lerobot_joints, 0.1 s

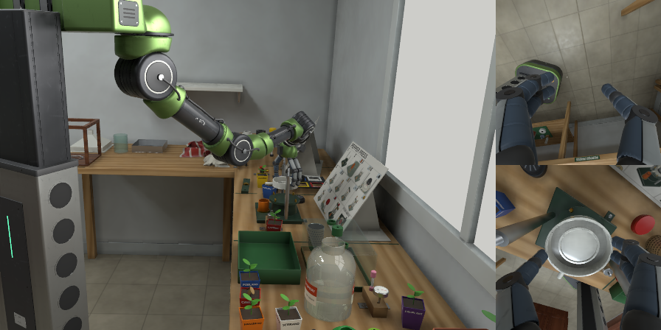R joints 17 47 56 39 -95 104, 724 -342 950, -1 0 -100, -41 -91 1, 92, tips 0 -55 145, 12 55 147, -12 55 147. L joints 60 7 127 30 -103 147, 332 544 984, 0 0 -100, 98 20 0, 71, tips 0 45 146, 12 -44 147, -12 -44 147. Torso joints 623. Base. Camera -769 -981 1451, 85 46 -27, 48 -87 3
{"right_j1.pos": 16.7, "right_j2.pos": 46.8, "right_j3.pos": 56.1, "right_j4.pos": 39.3, "right_j5.pos": -95.4, "right_j6.pos": 104.5, "right_grip.pos": 73, "right_thumb_x.pos": 0.0, "right_thumb_y.pos": -54.6, "right_thumb_z.pos": 145.3, "right_index_x.pos": 11.5, "right_index_y.pos": 55.0, "right_index_z.pos": 146.6, "right_middle_x.pos": -11.5, "right_middle_y.pos": 55.0, "right_middle_z.pos": 146.5, "left_j1.pos": 60.0, "left_j2.pos": 7.1, "left_j3.pos": 126.9, "left_j4.pos": 29.6, "left_j5.pos": -102.6, "left_j6.pos": 146.6, "left_grip.pos": 56, "left_thumb_x.pos": 0.0, "left_thumb_y.pos": 44.5, "left_thumb_z.pos": 145.7, "left_index_x.pos": 11.5, "left_index_y.pos": -43.7, "left_index_z.pos": 146.9, "left_middle_x.pos": -11.5, "left_middle_y.pos": -43.7, "left_middle_z.pos": 146.9, "t1.pos": 622.9, "forward.pos": 0.0, "left.pos": 0.0, "turn_left.pos": 0.0}

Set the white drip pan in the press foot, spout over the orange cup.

{"right_j1.pos": 16.7, "right_j2.pos": 46.1, "right_j3.pos": 53.1, "right_j4.pos": 39.2, "right_j5.pos": -92.3, "right_j6.pos": 102.0, "right_grip.pos": 62, "right_thumb_x.pos": 0.0, "right_thumb_y.pos": -36.7, "right_thumb_z.pos": 145.2, "right_index_x.pos": 11.5, "right_index_y.pos": 39.9, "right_index_z.pos": 147.5, "right_middle_x.pos": -11.5, "right_middle_y.pos": 37.9, "right_middle_z.pos": 147.3, "left_j1.pos": 60.0, "left_j2.pos": 7.1, "left_j3.pos": 126.8, "left_j4.pos": 29.6, "left_j5.pos": -102.6, "left_j6.pos": 146.6, "left_grip.pos": 57, "left_thumb_x.pos": 0.0, "left_thumb_y.pos": 44.8, "left_thumb_z.pos": 145.9, "left_index_x.pos": 11.5, "left_index_y.pos": -44.0, "left_index_z.pos": 146.9, "left_middle_x.pos": -11.5, "left_middle_y.pos": -44.0, "left_middle_z.pos": 146.9, "t1.pos": 623.0, "forward.pos": 0.0, "left.pos": 0.0, "turn_left.pos": 0.0}
